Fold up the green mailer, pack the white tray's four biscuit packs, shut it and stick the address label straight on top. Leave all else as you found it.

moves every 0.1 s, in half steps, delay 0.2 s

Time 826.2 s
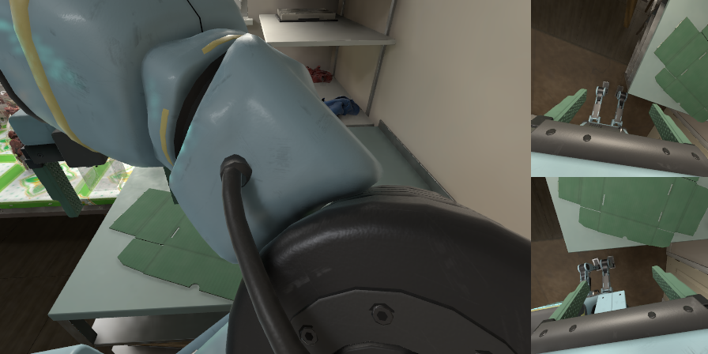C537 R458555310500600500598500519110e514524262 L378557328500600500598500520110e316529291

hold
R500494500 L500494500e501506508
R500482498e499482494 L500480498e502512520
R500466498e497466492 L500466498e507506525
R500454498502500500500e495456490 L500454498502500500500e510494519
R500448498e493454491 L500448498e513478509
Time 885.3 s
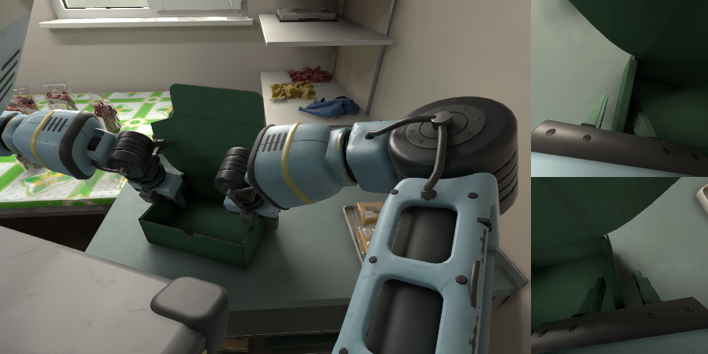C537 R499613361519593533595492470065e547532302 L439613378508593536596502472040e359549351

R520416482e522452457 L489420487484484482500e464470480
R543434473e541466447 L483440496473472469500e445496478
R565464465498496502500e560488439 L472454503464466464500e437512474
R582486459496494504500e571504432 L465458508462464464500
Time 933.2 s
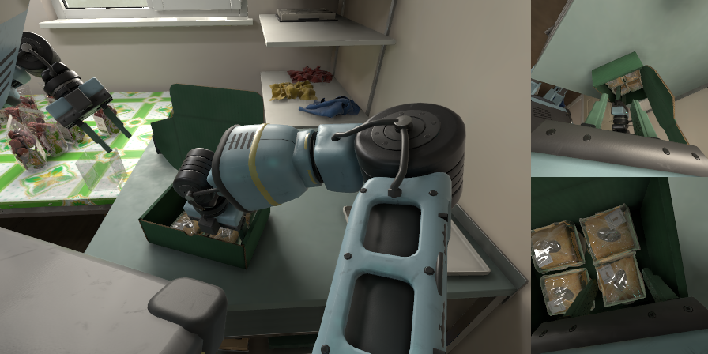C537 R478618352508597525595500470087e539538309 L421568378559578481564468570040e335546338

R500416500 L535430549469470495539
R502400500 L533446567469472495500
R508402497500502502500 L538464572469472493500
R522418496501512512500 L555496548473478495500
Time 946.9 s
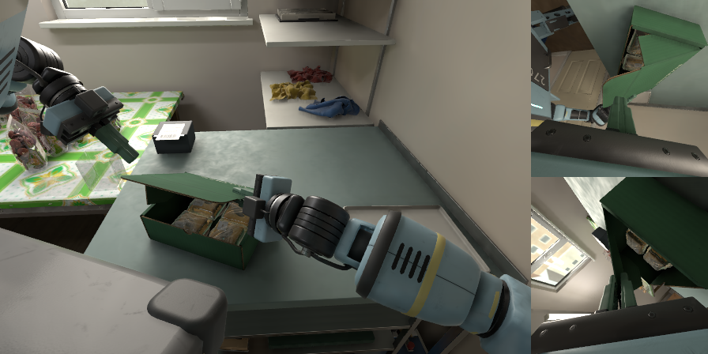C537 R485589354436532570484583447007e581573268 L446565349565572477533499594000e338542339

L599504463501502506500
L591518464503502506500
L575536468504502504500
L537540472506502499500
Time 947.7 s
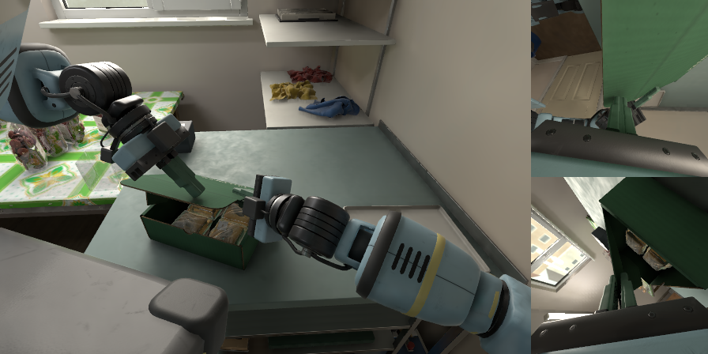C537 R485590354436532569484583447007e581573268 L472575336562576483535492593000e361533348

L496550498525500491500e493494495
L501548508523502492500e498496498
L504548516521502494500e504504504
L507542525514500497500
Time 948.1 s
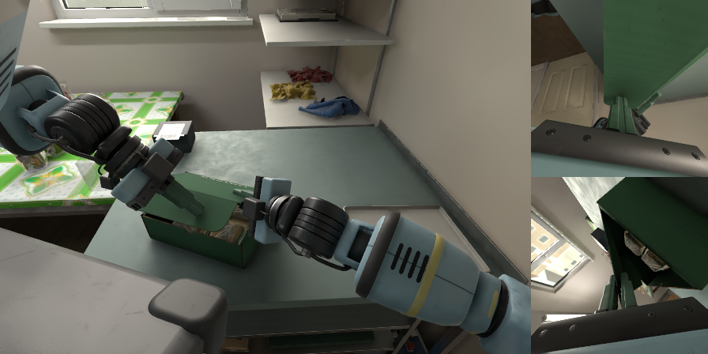C537 R486590354436533569485583446007e581573269 L472584335568573497534472590000e359532347

L509538529
L506526521
L501516510
hold
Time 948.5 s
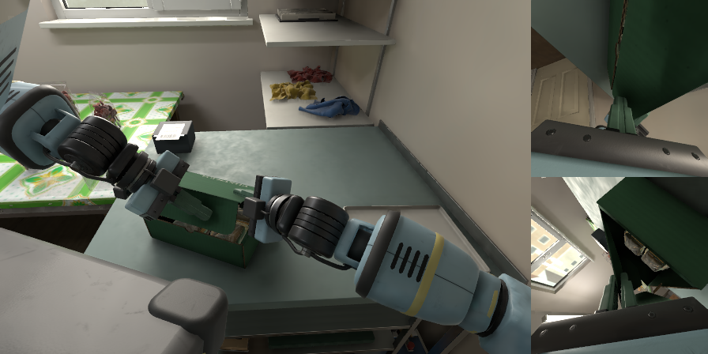C537 R486590355436533570485583446007e581573269 L474590340570571502533465588000e361535348

hold
R497502494506500501500 L499510508
R495508492512500499500 L501516510
R495514490514498497500 L501520506
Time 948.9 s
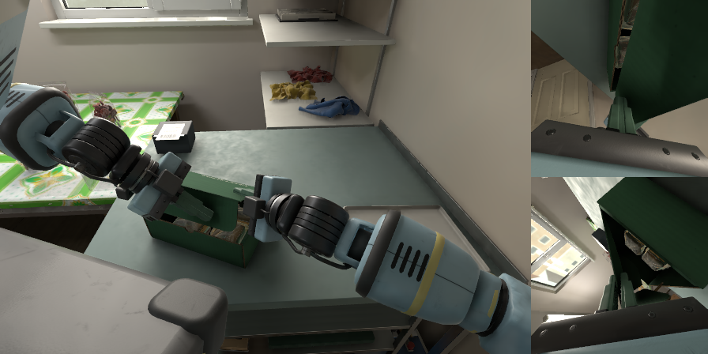C537 R486590355437532571484584448007e581574268 L474591340570572501534465588000e361535349

R495514488514498495500 L498520502
R495510490510498497500 L498514502
hold
R495502494
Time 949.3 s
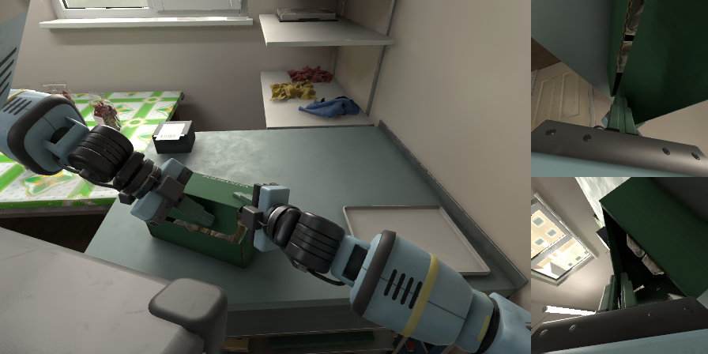C537 R485592354438527574487589457007e581580266 L474595340569572501534466588000e361537349

hold
R495504494
R495510492506498497500 L498508502502502500500
R493516491514498495500 L498516500
R493520491515496494500 L498518498
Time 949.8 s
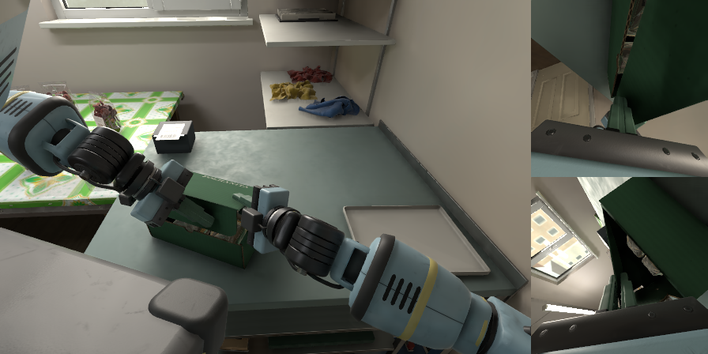C537 R485593353439526575488590459007e580581266 L473596340569572501535466587000e361538350

R493520491515496494500e490546483 L496510496500500500500
R495516492510498495500 L487482489496500504500e493478491
L477454488495498511500
L470440501496496515500
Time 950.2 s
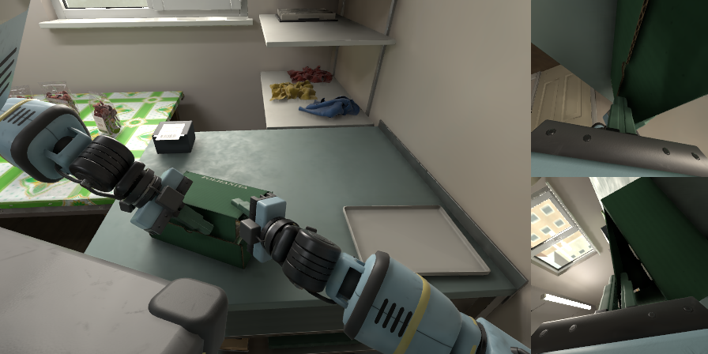C537 R485595352439520576492595469007e579589263 L472597338568573499536468588000e361537349

L470442521496496515500
L473464545494498515500
L476490563494498515500
L479512565494496515500
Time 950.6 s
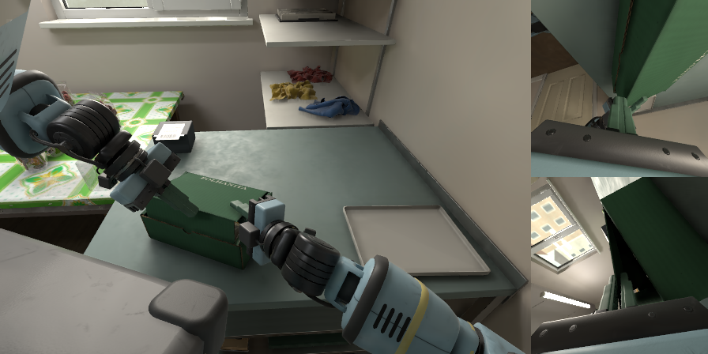C537 R484595352439520576492595469007e579589263 L466586342560580498536475590000e357532346

L484520556496496515500e507506505
L489516533497498508500
hold
hold
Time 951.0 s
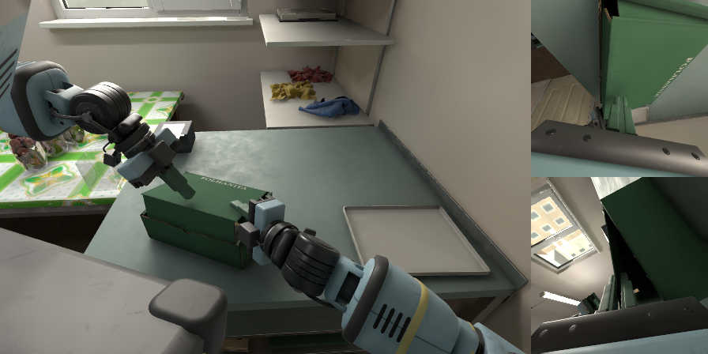C537 R484596352438520576492595469007e579589263 L462589353552585495537482591000e357534347

hold
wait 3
L502498500
hold
hold
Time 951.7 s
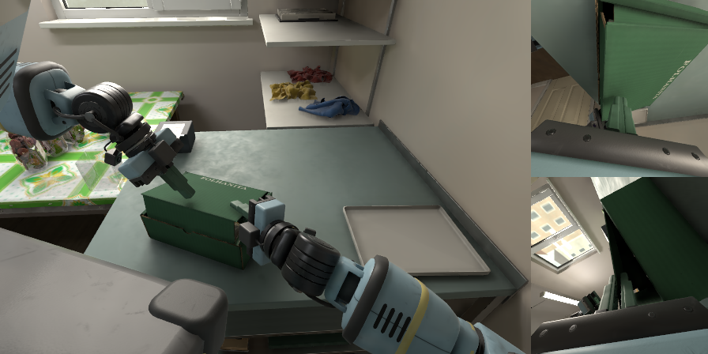C537 R484596352438520576492595469007e579589263 L462589353552585496536482591000e357534347

hold
R500504500498500500531
hold
hold
R500502500
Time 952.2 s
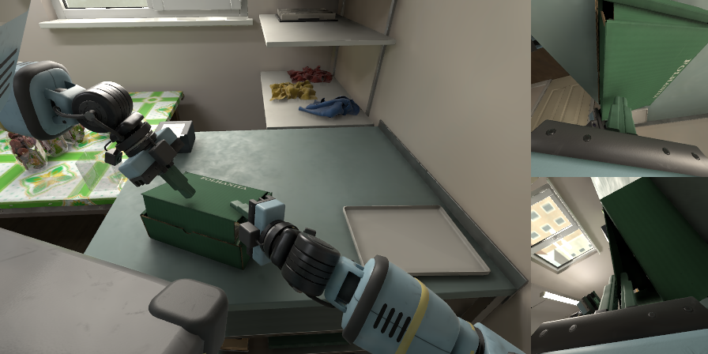C537 R484596352438520576492595468015e579589263 L462589353552585496536482591000e357534347

hold
hold
R500500500
hold
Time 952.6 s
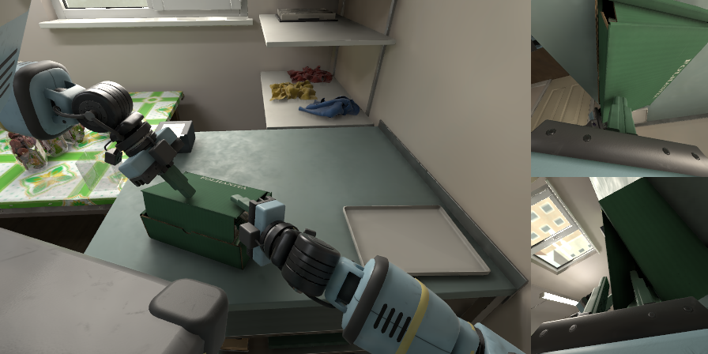C537 R484596352438521576492594468038e579589263 L462588353552585496536482591000e357534347

R508500497500504500500
R521498492500512498500e499522476
R533498488500518498500e496532464
R535498486500520498500e496530464
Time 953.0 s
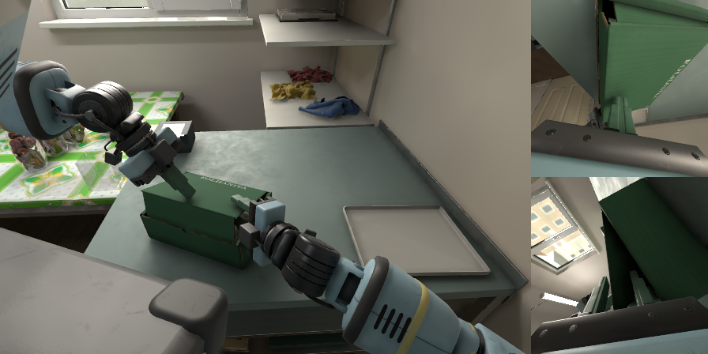C537 R486596351440521577492594468038e579591260 L462588353552585496536482591000e357534347

R535498486500520498500e496528466
R535498486500518498500e494528466
R537496486494514497500e503506474 L498506496
R537494486482508498500e518466484 L493514491
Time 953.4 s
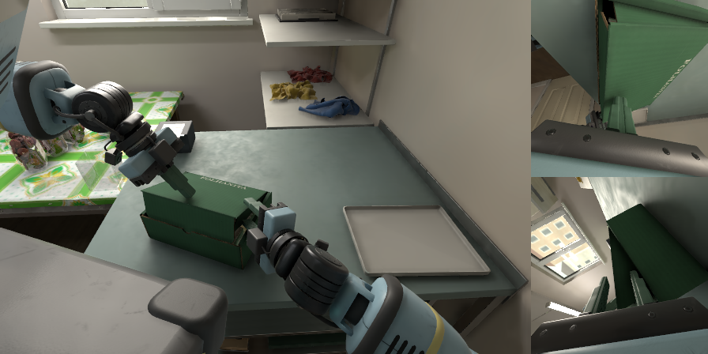C537 R493596348453522585489594469038e578597253 L462588353552585496536482591000e357534347

R535492490474504501500e526442495 L491520487500498500500
R529490493470502501500 L493524491
R526490495466502500500 L495526492
R526486499466504500500 L497526494
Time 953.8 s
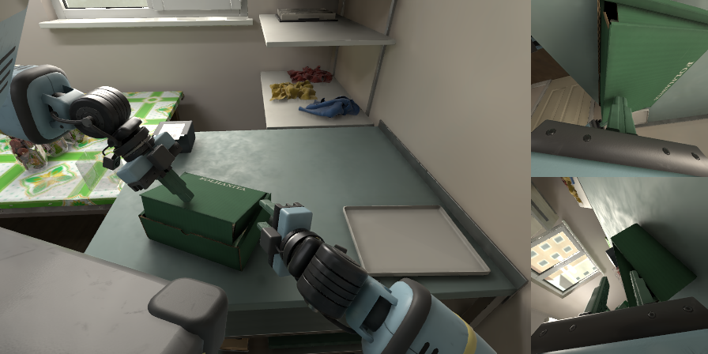C537 R501594345458535584488589456038e583588251 L461592351553585496536482592000e356535347

R524486501466504500500 L497528494
R522484500466504500500 L498528496
R520482502466506498500 L498526496
R521480504466508498500 L498526498
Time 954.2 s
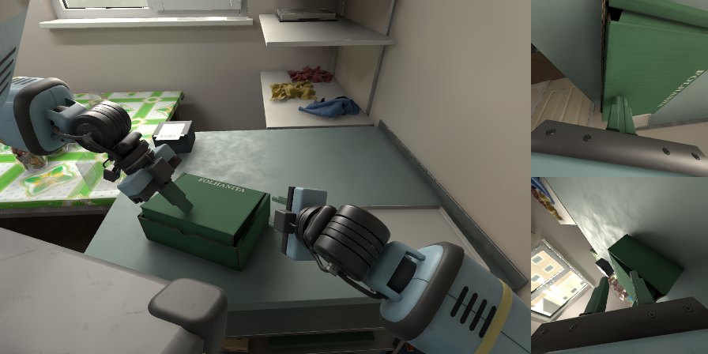C537 R507591345460556573487575435038e584579256 L460597350553585496536482592000e356537347

R519480504468508497500 L498522498
R519480504467508495500
R514484503476506497500 L492486503
R506492501488502499500 L481456508
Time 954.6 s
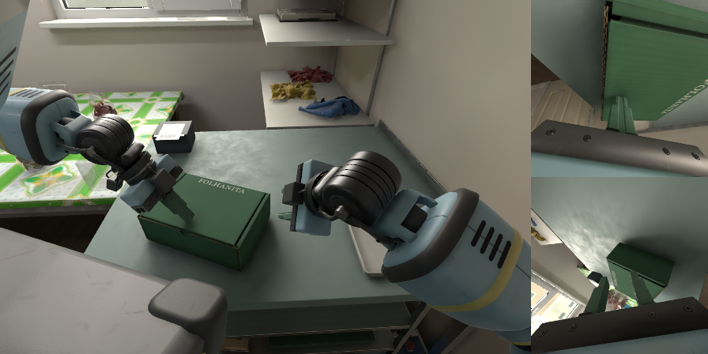C537 R511587346465573558484556419038e582573266 L460602349553585496536482592000e356539348

L471436511e468478479
L469432511e467476477
L477448508
L488476505
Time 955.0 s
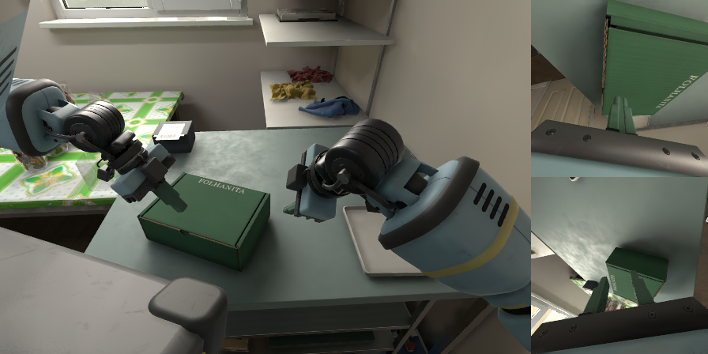C537 R513585346466579552483549415038e582572268 L455592351553585496535482592000e350535344

hold
hold
hold
R498502504494502499462 L467496526500500500530
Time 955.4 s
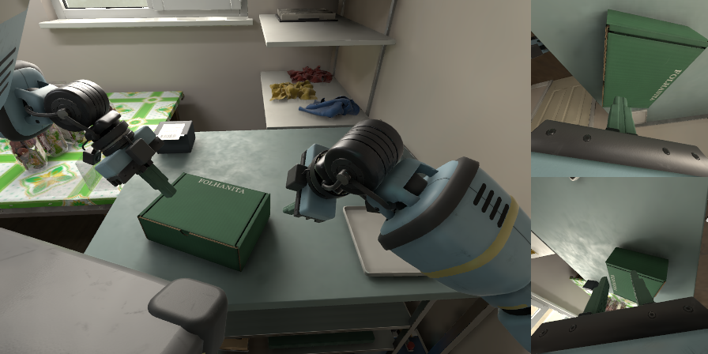C537 R513585346466579552483549415038e582572268 L453587352552585496536482592000e348535343

R495504509488504497500 L433492551
R491504511484506498500 L420490561
R491504509484506500500 L422490559e451518473
R495502509486506499500 L424490558e459514474
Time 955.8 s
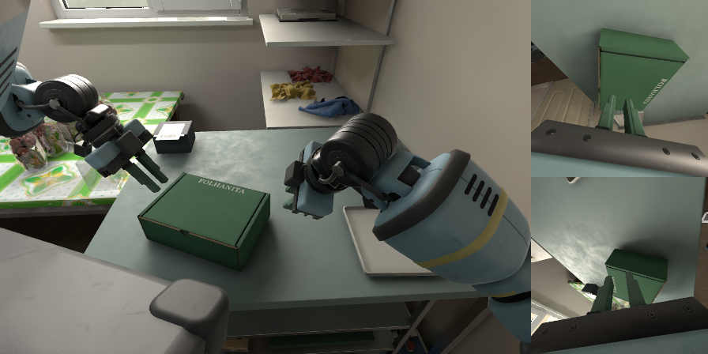C537 R512586348469583547481543412008e579571273 L441586361553585496536482592030e339539339

R497502508486506497500 L424488558504498502500e461514474
R493504511484506498500 L422490559519488506500e458510468
R493504511484506498500 L424492562537476510500e456504460
R493504509486506497500 L435496569545470511500e464502466
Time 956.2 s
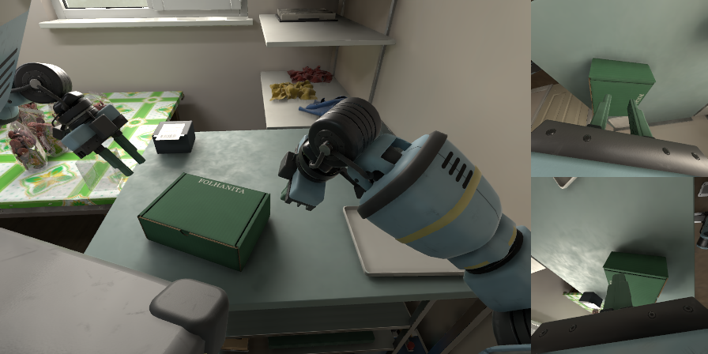C537 R510587350471588538478532408000e576569279 L424583374551586503533477592030e330542333

R495502507486506497500 L450498578545470509500
R495502509485506496500 L473506587545470509500
R495504511485506496500 L494516595545470509500
R493504511486506497500 L512520595545470509500
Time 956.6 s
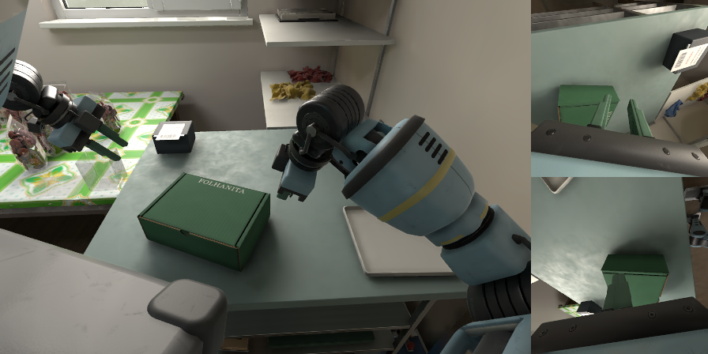C537 R509587351475593529474522406000e572567286 L412583390539582542515449585030e325543328

R495504511486506497500 L522520594545470509500
R495504511485506496500 L528522592547470509500e568500555
R493504511485506496500 L530524591547470509500e579506558
R493504511487508495500 L528530592547472509500
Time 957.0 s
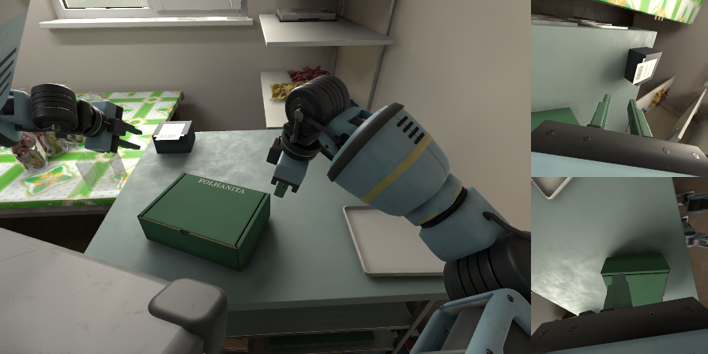C537 R508588354479596519470512405000e567565292 L415588411520564574503424565030e335543338

R495504509487508495500 L525538586545472507500
R495502509488506497500 L519546570537478504500
R495502509488506497500 L514556557524486503500e570538533
R496502504492504497500 L506548540516490502500e559510522
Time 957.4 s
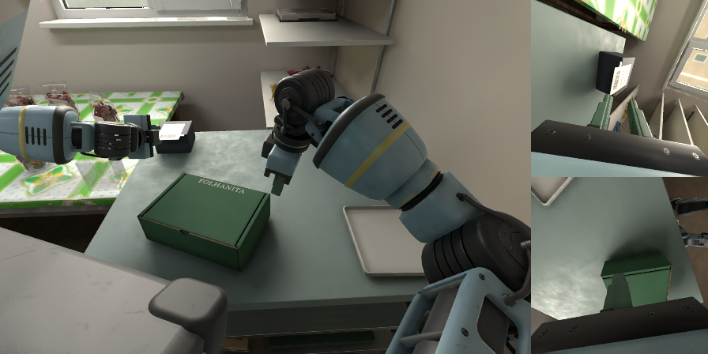C537 R506589356482598510466503406000e563564297 L420595430500538593498407538030e353550349

R496500502 L504522518e533498511
L502504502e510498503
R500498500500500500500
hold
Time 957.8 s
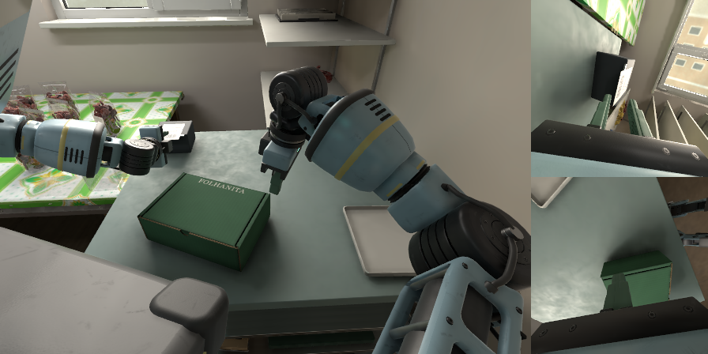C537 R506589357484598507464500407000e561563298 L420601435495530595498405530030e360551352

hold
hold
L499502510
L498504522
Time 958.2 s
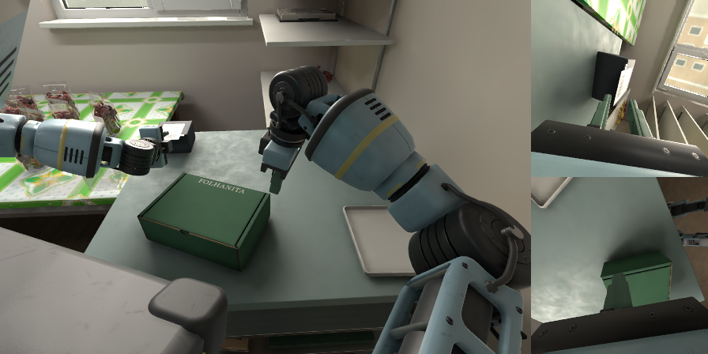C537 R506589357484599506464500407000e561563299 L420601435496531595498405531030e360552352

L499506528
L501506528
L499506526
L499504524
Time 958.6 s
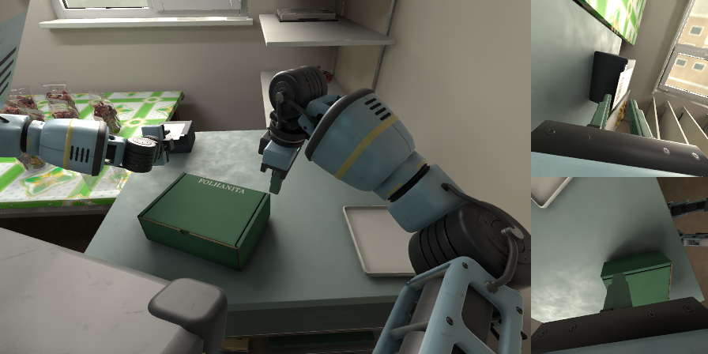C537 R506589357484599506464500407000e561563299 L420603441495531595498405531030e363553353

L499502514
L500500504
hold
hold
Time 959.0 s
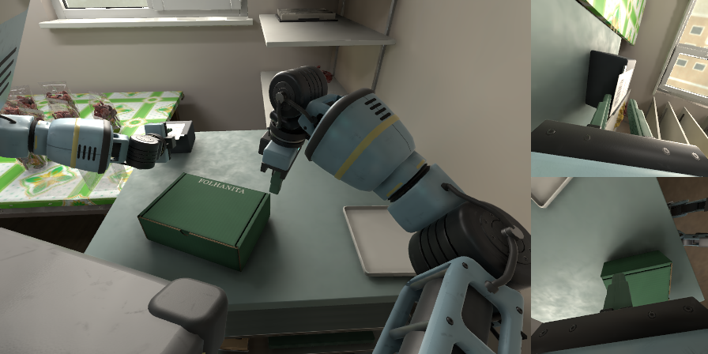C537 R506589357484599506464500407000e561563299 L420603444496531595498405531030e364554353

L500500500500500500470
hold
hold
hold
hold
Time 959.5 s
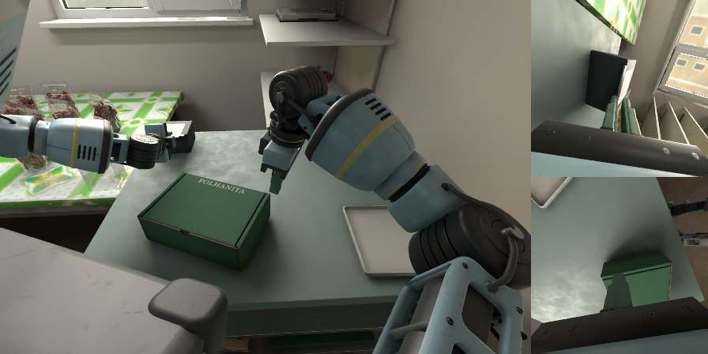C537 R506589357484599506464500407000e561563298 L420603444496531595498405531000e364554353

hold
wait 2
L501476506494500501500
L499452512490500501500
L500436516486500499500e501450494
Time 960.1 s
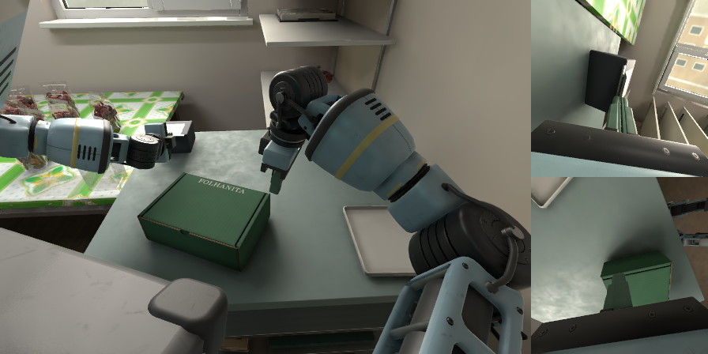C537 R506589357484599506464500407000e561563298 L420603444496531595498405531000e364553353

L499440512482500500500
L501438508482500500500
L500442502480500500500
L500440498480500498500
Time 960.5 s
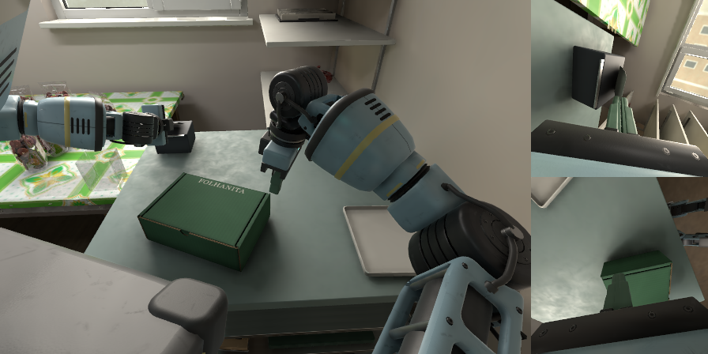C537 R506589357484599506464500407000e561563299 L420590447495542591498409542000e364543352

L501444494482500498500
L501466494
hold
hold
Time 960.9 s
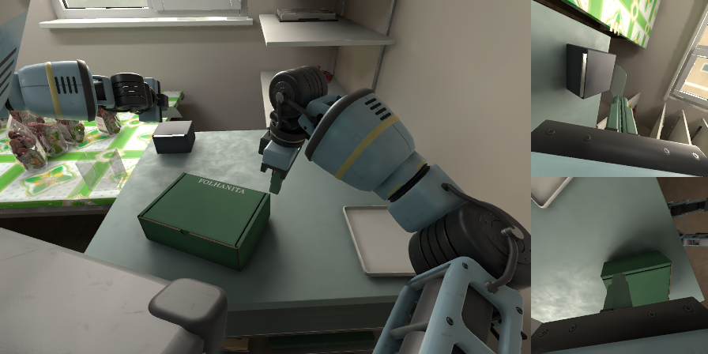C537 R506589357484599506464500407000e561563299 L420577446496554584497416554000e364536350

L498500502500500500500
hold
L500500500
L503502494500502500500
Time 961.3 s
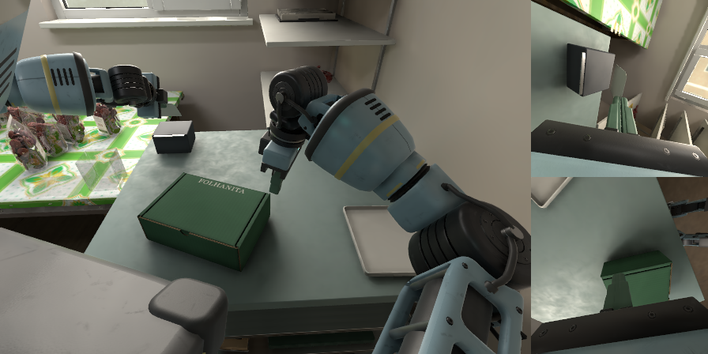C537 R506589357484599506464500407000e561563299 L420577446496554584497416554000e364536350

L520502460500506500500
L536500424498512500500e479480488
R500500498 L544498407498516500500e476474484
R500500498 L546500405498516500500e481484488
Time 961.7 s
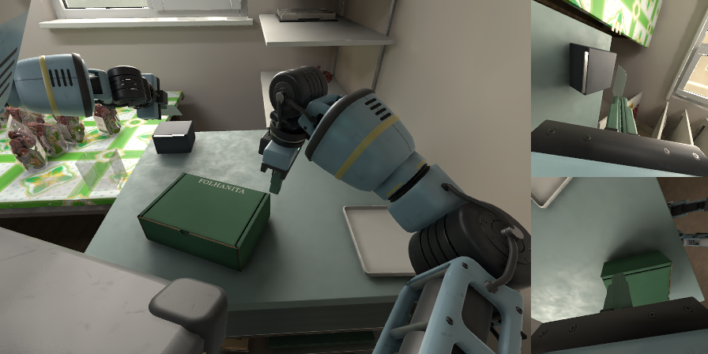C537 R506589357484599506464500407000e561563299 L423577440499554584499416554000e362534349

L544502407500514500500e487488491
L546502407500514500500
L546500407498516500500
L546502405498516502500
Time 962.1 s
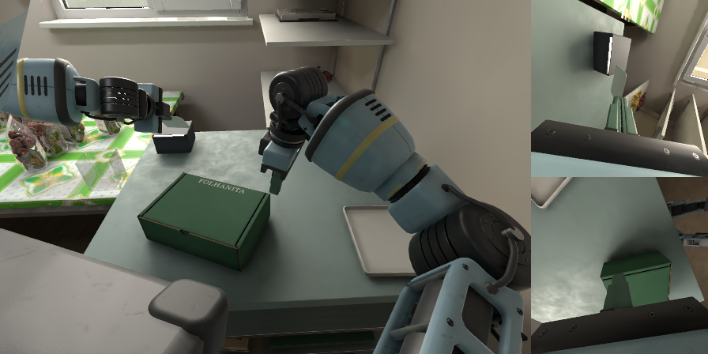C537 R505589356484598506464500407000e561563298 L433577419509555583505416554000e358531346

L546500405500516500500e512480495
L546502407500516500500e516480496
L546502407500514500500
L546500407500514500500
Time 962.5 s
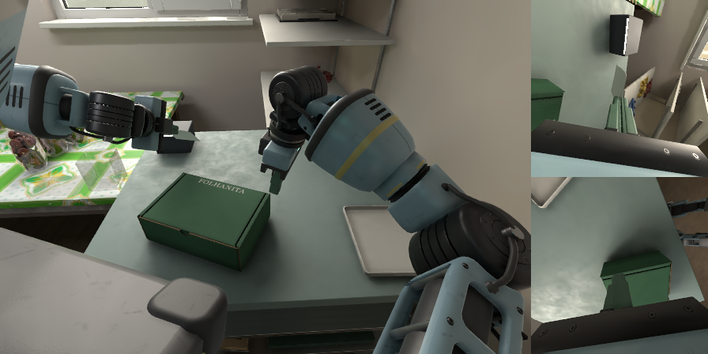C537 R505589356484599506464500407000e561563298 L444577398519555582512416553000e360528345

L546502407500516500500
L544502407500514500500e542480502
L544504407500510500500e558476500
R496500502 L545510409e575482502
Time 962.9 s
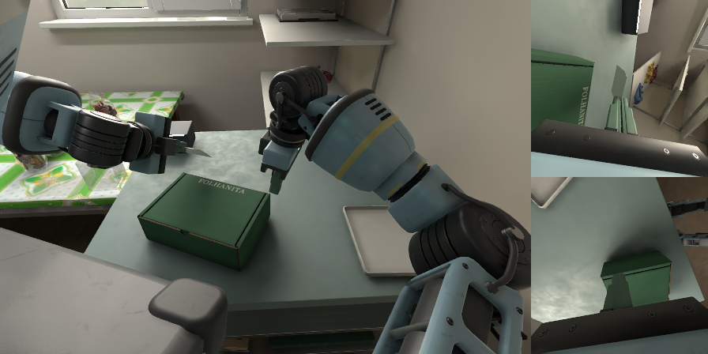C537 R505589356484599506464500407000e561563298 L454578378528554579518416551000e368524346

R471504513 L538534422500502500500e581500508
R442504524 L528554439
R429506530 L510552461
R427506528 L497540476
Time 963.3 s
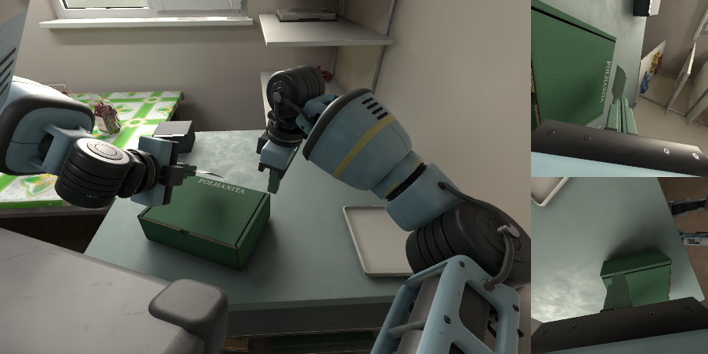C537 R501589358484598506464500407000e556562302 L464582359531554578520416550000e385524348

R429504528 L494534481
R430504527 L494534483
R430506527 L492534485
R430512527 L493534487e519516504
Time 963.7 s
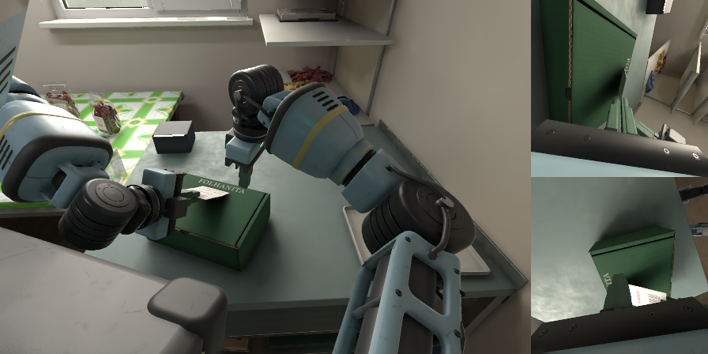C537 R485590364484599506464500407000e543561310 L464591353531554578520416550000e390529350

R446532522 L497520492
R465548514 L500506498
R485534508
R496512502
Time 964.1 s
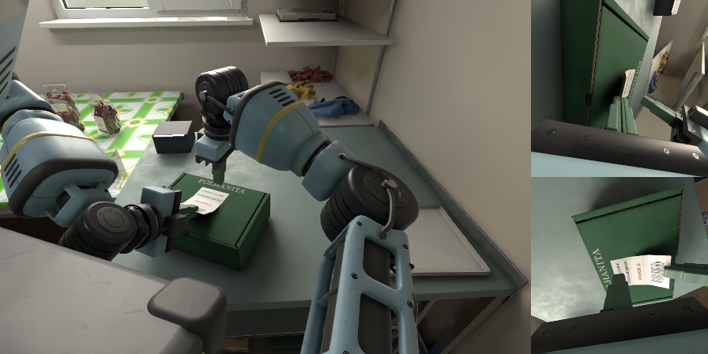C537 R472596369484599506464499407000e533563315 L462597351531554578520416550000e393531350

hold
hold
R494512499
R488526497
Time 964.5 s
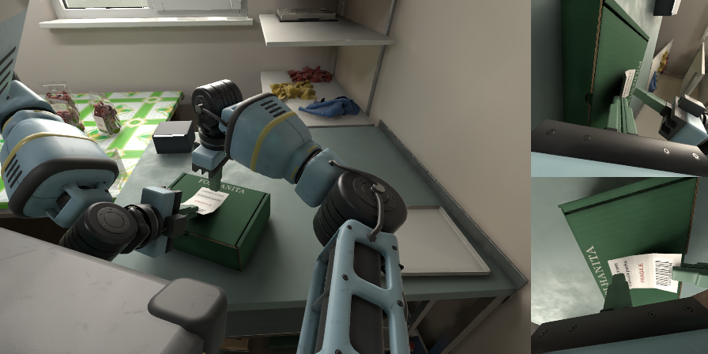C537 R471599370484599506464500407000e533564315 L463597351531554578520416550000e393531350

R490528497
R496520498
R500516500
R502518500
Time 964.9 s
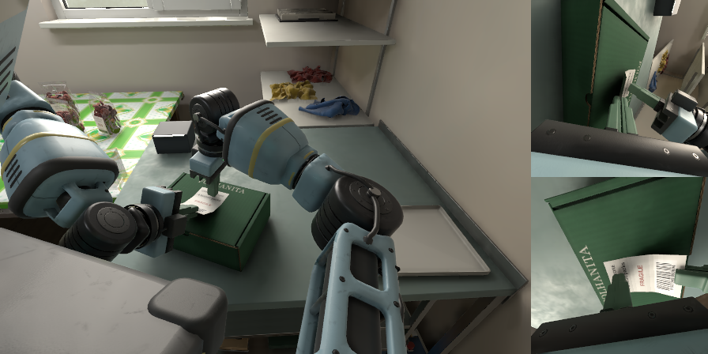C537 R469603369484599506464500407000e532567315 L463597351531554578520416550000e393531350

hold
hold
hold
hold
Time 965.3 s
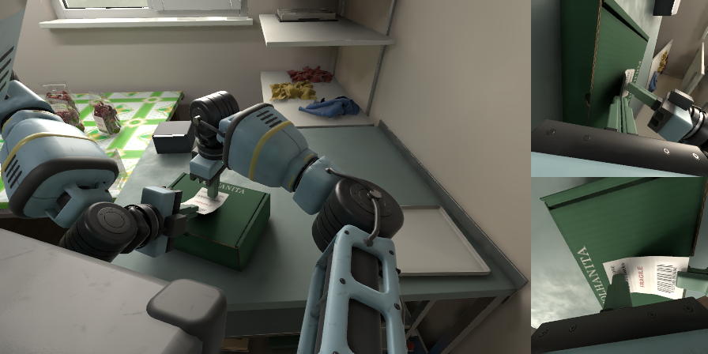C537 R469604369484598507464500407000e532567315 L463597351531554578520416550000e393531350

hold
L500500500500500500516
hold
L500500500
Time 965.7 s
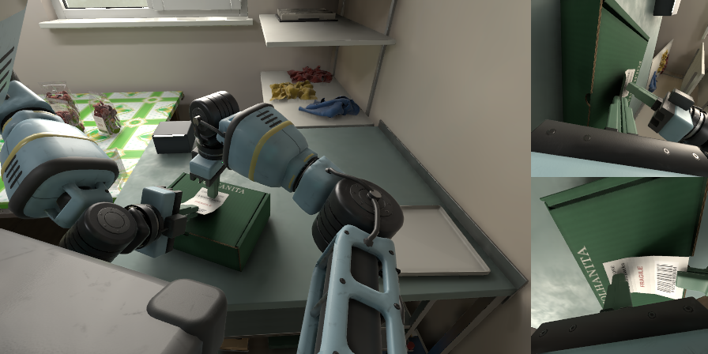C537 R469604369484598507464500407000e532567315 L463597351531554578520416550002e393531350

hold
L498496496
L495490486
L492486481
